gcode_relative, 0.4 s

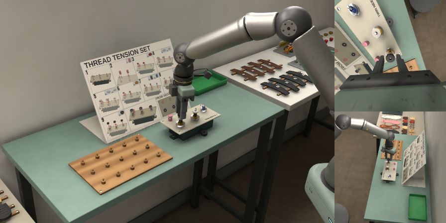R 505 -354 960, 0 0 -100, -19 98 0, 34. Base. Camera 745 866 1685, -13 -85 -50, -99 13 4

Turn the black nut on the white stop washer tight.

G91 G1 X-0.2 Y-0.1 Z-0.1 A-0.1 B0.2 C48.3 S34.5
